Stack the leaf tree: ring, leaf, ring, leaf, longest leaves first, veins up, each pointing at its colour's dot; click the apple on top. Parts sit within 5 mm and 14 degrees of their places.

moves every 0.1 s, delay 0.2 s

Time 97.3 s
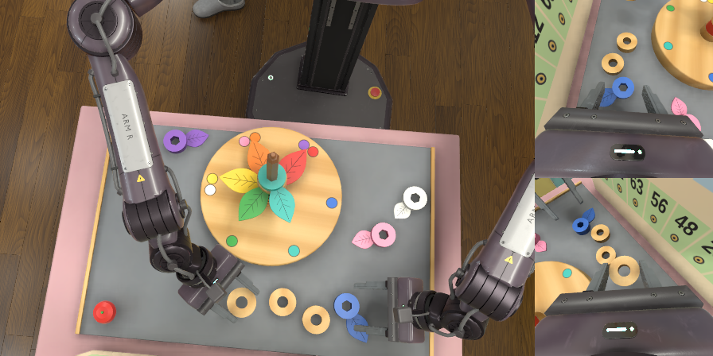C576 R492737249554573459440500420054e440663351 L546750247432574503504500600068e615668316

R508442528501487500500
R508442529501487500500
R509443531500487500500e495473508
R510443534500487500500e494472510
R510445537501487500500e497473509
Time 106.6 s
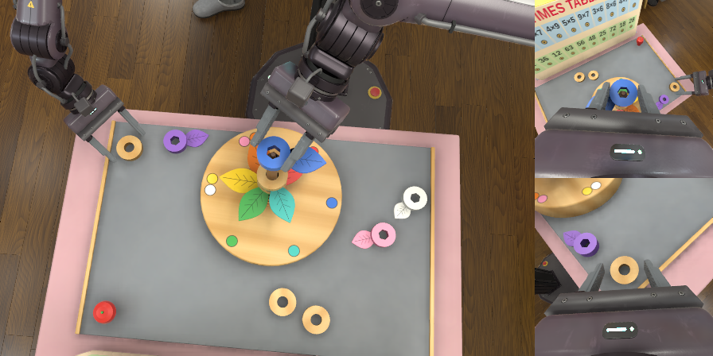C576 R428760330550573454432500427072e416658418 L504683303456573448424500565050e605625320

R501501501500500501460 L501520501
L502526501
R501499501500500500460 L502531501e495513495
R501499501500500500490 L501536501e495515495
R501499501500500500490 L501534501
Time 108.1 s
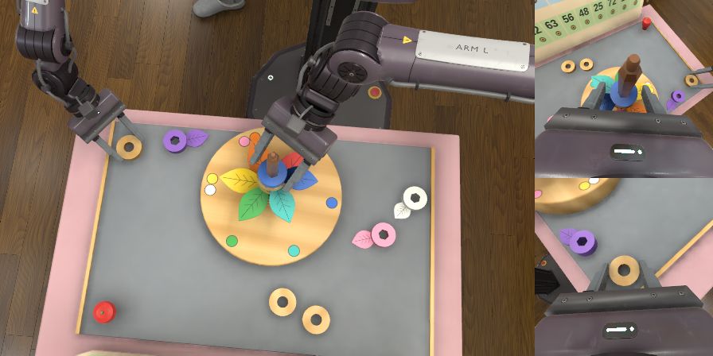C576 R428761330550574454432500427053e416658417 L504711303456573448424500564073e602639316

hold
hold
R501494500 L504498504
R502486500 L509496508
R506470500499498500500 L521492516e513492502
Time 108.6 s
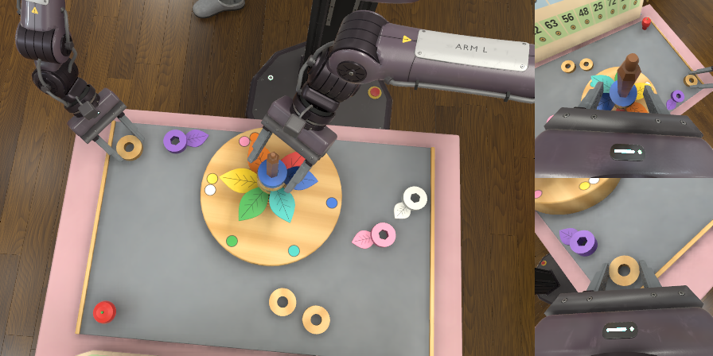C576 R428761330550574454432500427053e416658418 L504711303456574448424500564073e602639316

R511455498499495500500 L534491522e523491503
R518445496500493500500 L546497518500501500500e539497505
R525442493501492500500 L553506507e554508508
R529442491500490500500 L552514491500501500500e564517514
R532443490500489500500 L547520477500502500500e567522522
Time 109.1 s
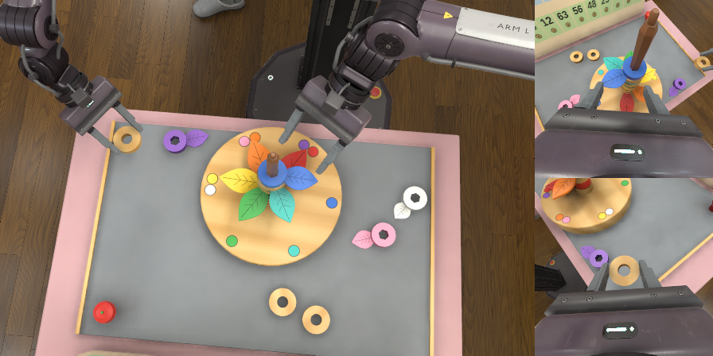C576 R435737328553574458439500421053e418657426 L523709311456573448424500565073e620638319

R534444489500488499500 L538522465500503500500e558523525
R535446490500488499500 L528521457500503500500e541519522
R537448489500489500500 L518520452500503500500
R538449488500489500500 L510520449500504500500
R541451488500489499500 L503521448500504500500
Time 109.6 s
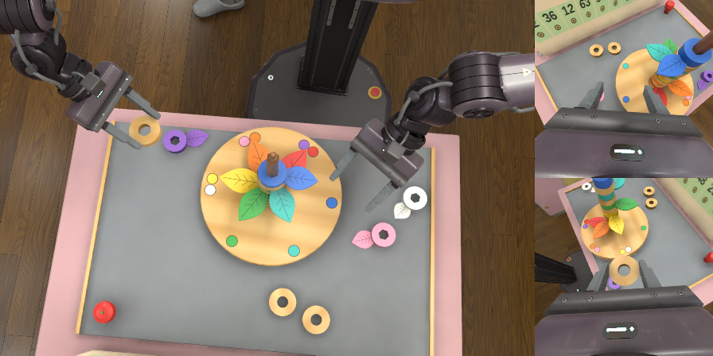C576 R453707322561574470456499410053e416655419 L541721291453574451427500569073e647648329

R544454487500489499500 L497521448499504500500e484510488
R548458486500489500500 L492521449499505500500e476507484
R552463485500489500500 L489522450500505500500e470509481
R555472484500489500500 L486524453500505500500
R556480484500489500500 L484526457499504500500
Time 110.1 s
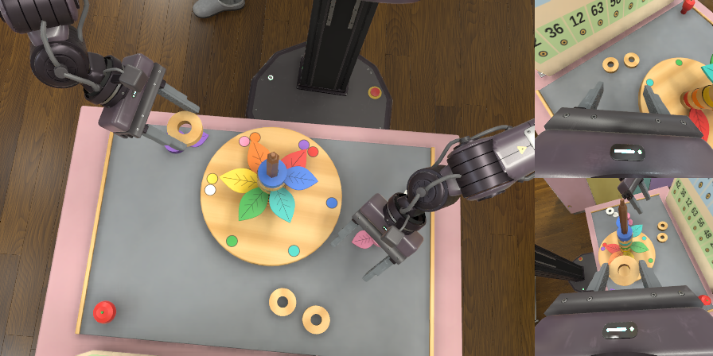C576 R477683314565574484476500403053e416648398 L539733262450574455433500575073e638654324

R552488484500490499500e514485456 L484526464499504500500
R546495487500492499500 L485525472500503500500
R534498491499494500500 L488521483500502501500
R524500495499496500500 L491516492500502501500
R514500498 L495509498
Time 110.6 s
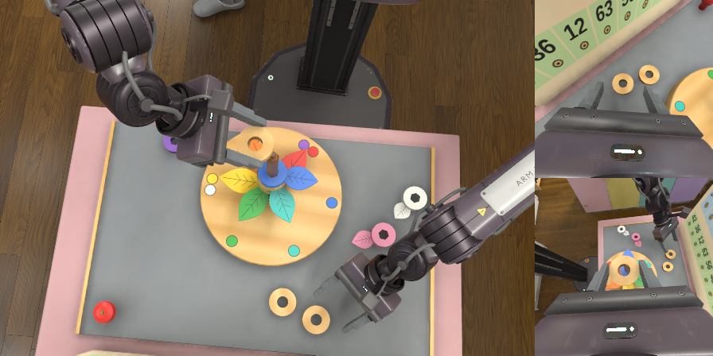C576 R503678305567574496493500400053e423642376 L532748243446573458439500579073e621664317

R506500499 L498504501
R502499500
L499499501
R501499501500499500500
hold
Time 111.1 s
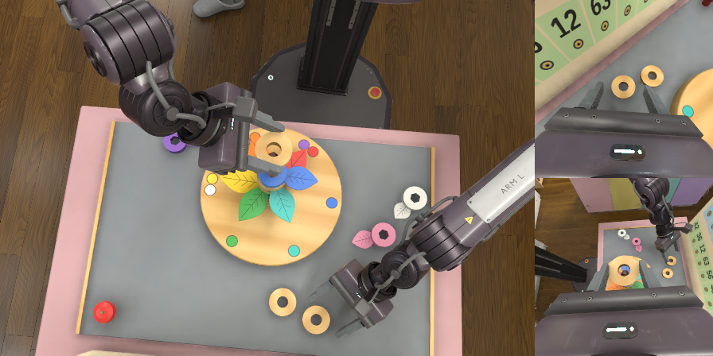C576 R507678304568574496495500400053e424641374 L530751242446573459439500580073e619666317

hold
hold
hold
R501500502
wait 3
R501501502
R501503502
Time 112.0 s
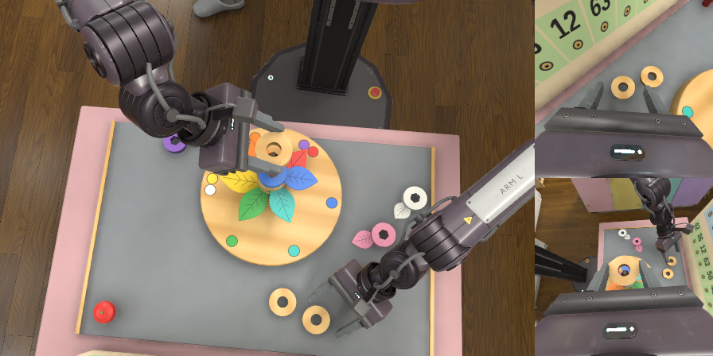C576 R507678304568574497496500400053e424641373 L530751242446573459439500580073e618666317

R501506501
R501508501
R501510502
R501511502
R501513501
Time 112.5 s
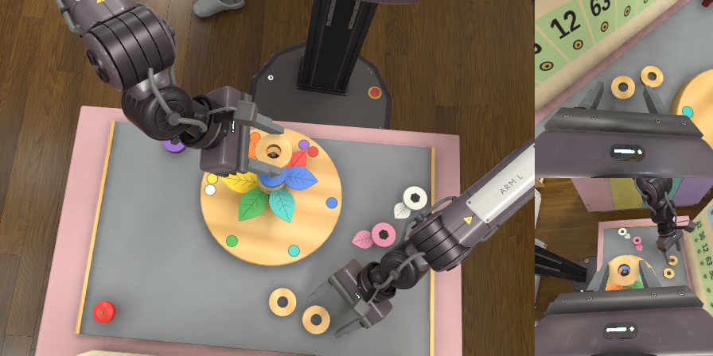C576 R507682304568574497496500400053e424643374 L530751242446573459439500580073e618666317

R501516501
R501521501
R501526502
R501530501
R501532501
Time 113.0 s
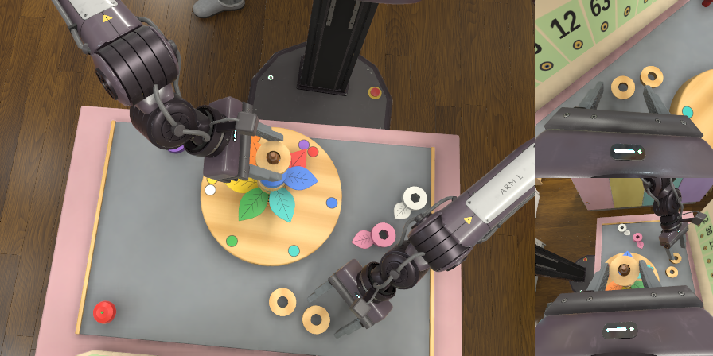C576 R507693304568574497496500400053e423647374 L530751242446573459439500580073e618666317

R501527501e499506498
R501520501 Le496498499
R501513501
R501509502500500500515
R500504502
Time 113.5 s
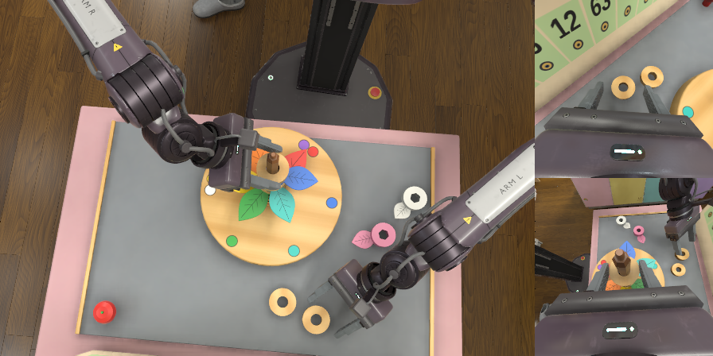C576 R507706304568574497496500400053e423651374 L530751242446573459439500580073e618665317

R501502501
hold
R501499501
hold
hold
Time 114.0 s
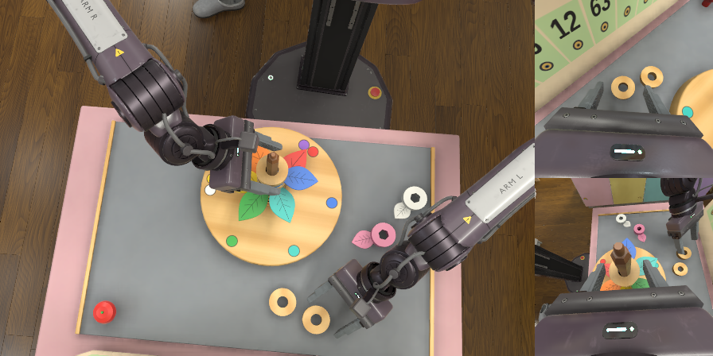C576 R507708305568573497496500400068e423652374 L530751242446573459439500580073e618665317

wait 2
R497498501
R490496502500501500500
R476494505500503500500
R463494509500505500500
R456502516500508500500 L500498502
R454512522500511500500
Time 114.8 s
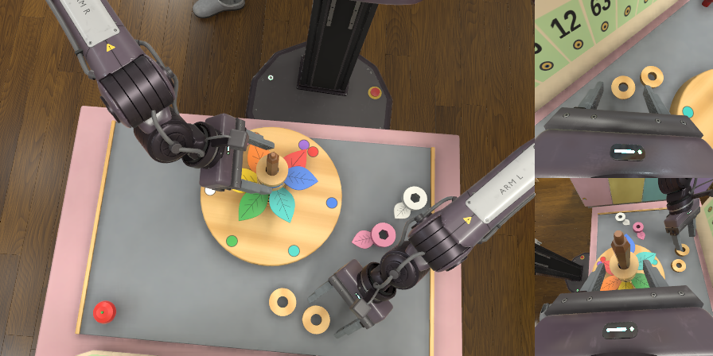C576 R499706305568573495493500400068e420651381 L530751242446573459439500580073e618665317

R458521526500512500500
R462527528500513500500
R464530528500514501500
R465531528500514501500
R465531529500514500500
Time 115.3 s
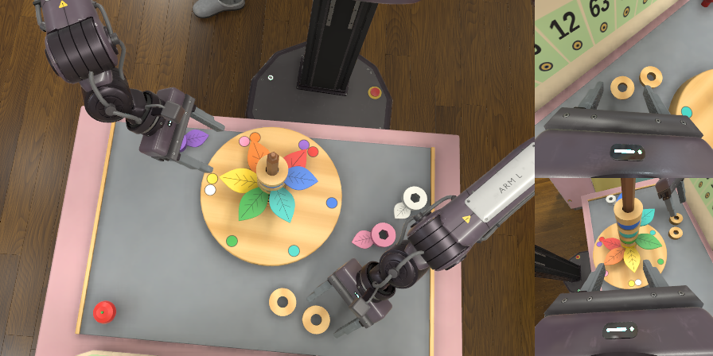C576 R475716318565573480471500404068e415655410 L530750242446573459439500580073e618665317

R464531529500514500500
R465533528500514500500e509499534
R468534525500513500500e508500526
R476534519500513501500e506499517
R484535513500512501500e503500507
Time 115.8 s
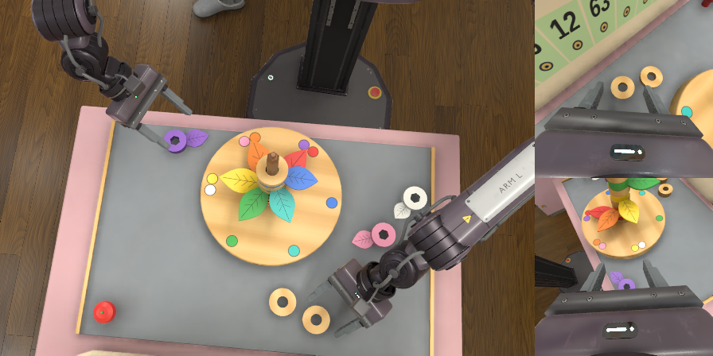C576 R455734333558573463446500416068e420655432 L530750242446573459439500580073e618665317

R492528506500509500500
R499520501500506500500
R502512500500504500500
R502504500
R501500500
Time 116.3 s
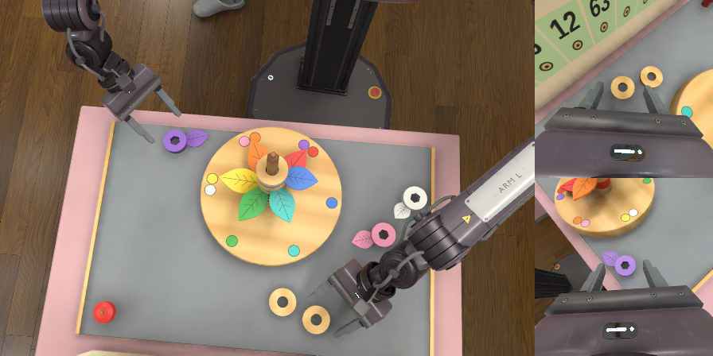C576 R449750337551573454433500426068e420655433 L530751242446573459439500580073e618665317

hold
hold
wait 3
R502499500
hold
hold
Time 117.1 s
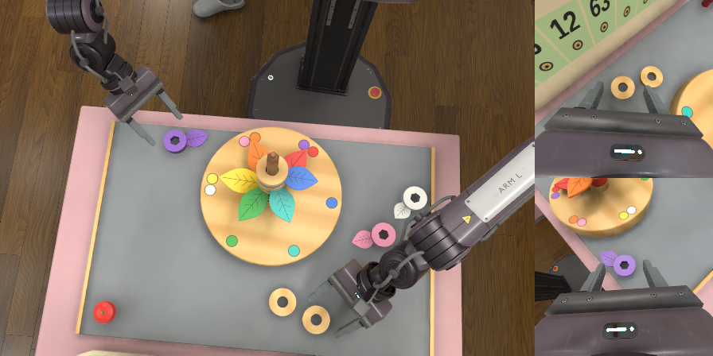C576 R449750337550573454432500427068e420655432 L530751242446573459439500580073e618665317

hold
R503504499
R506510497
R508515495
R508518494
R506516495
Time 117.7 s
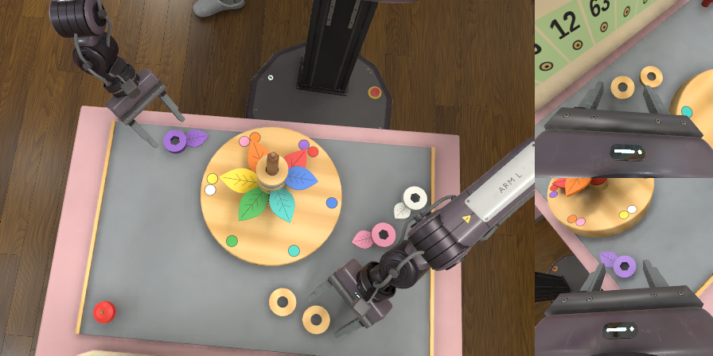C576 R451753336550573454432500426068e419655428 L530751242446573459439500580073e618665317

R505511497500500501460
R503506499500500501460
R502503501500500500460
hold
R500499501500501500460
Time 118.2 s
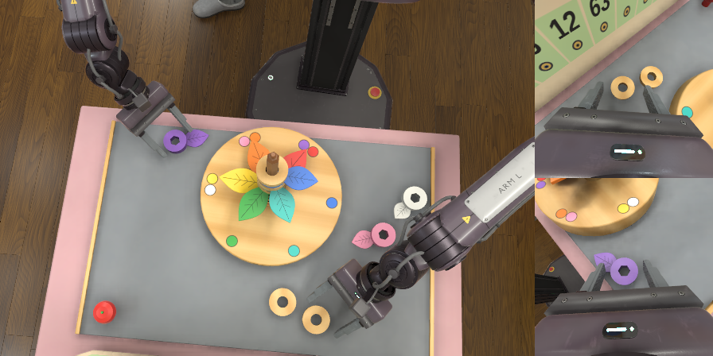C576 R453760333550574454432500426068e417656422 L530751242446573459439500580073e618665317

R500499501500500500460
R501499501500500500490
R501499501500500500490
R501499501500500500490
hold
hold
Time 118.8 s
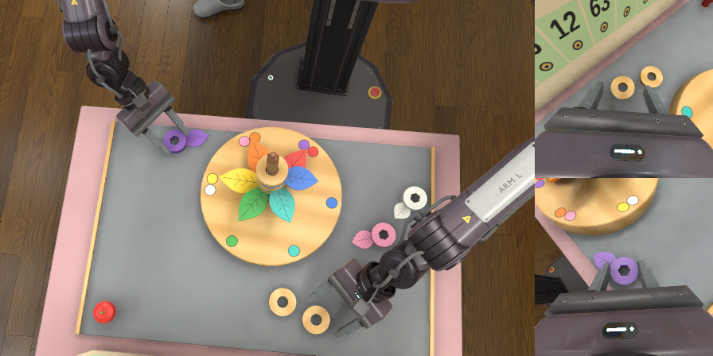C576 R453761334550573454432500427049e417656422 L530751242446573459439500580073e618665317

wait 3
R501494500
R502486500
R505470499500498501500
R508455498500495500500
R513445495500493500500e504501514
R517440492500491500500e502504506
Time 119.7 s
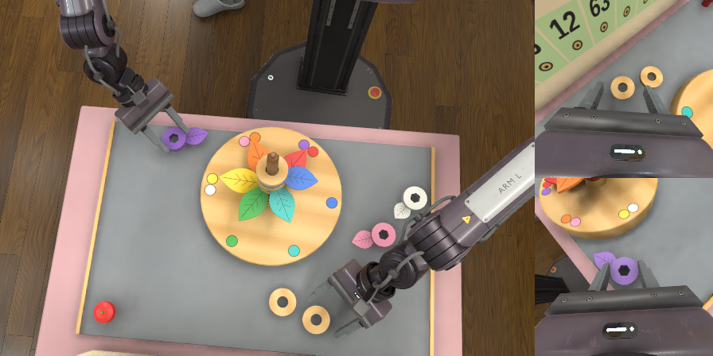C576 R454751333550574455434500425049e419655428 L530751242446573459439500580073e618665317

R521439490500489500500
R523440488500488500500
R526442487500488500500
R527442487500488499500
R529443486500488499500
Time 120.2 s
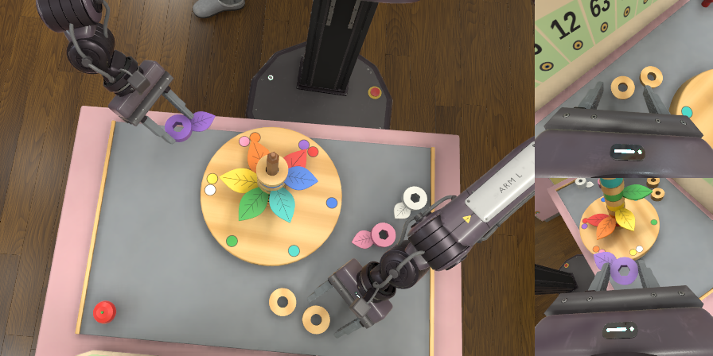C576 R464719328558574465448500414049e418656426 L530751242446573459439500580073e618665317

R530444485500488500500
R533446484500488500500
R536450482500488500500
R541457480500488500500e505479444
R544466478500488499500e510478444
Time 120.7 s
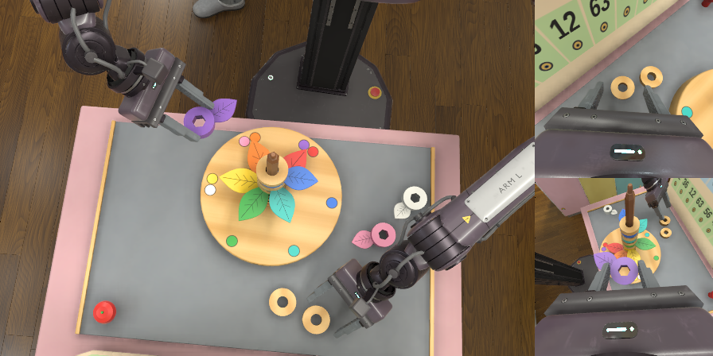C576 R480689319564574479469500405049e416651403 L530751242446573459439500580073e618665317

R544479477500490499500
R541491479500492500500
R532497484499494500500
R523500490499495500500
R513501495
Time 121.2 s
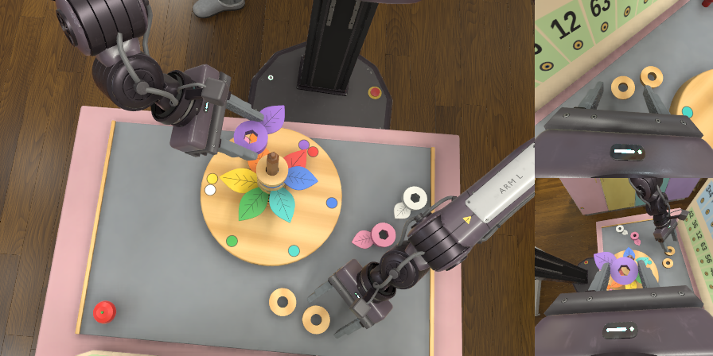C576 R502677307567574492488501401049e422643377 L530751242446573459439500580073e618665317

R506500498
hold
hold
hold
hold
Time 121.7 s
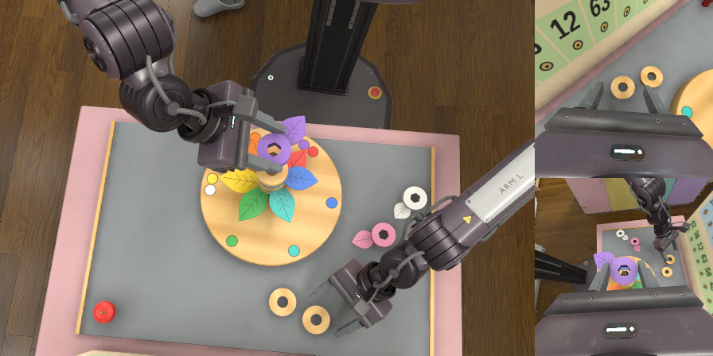C576 R507677304567574494491500400049e424642374 L530751242446573459439500580073e618665317

hold
hold
R500500502
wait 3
R501501502 L499504499
R502503502 L496510497
R501507501 L493516496
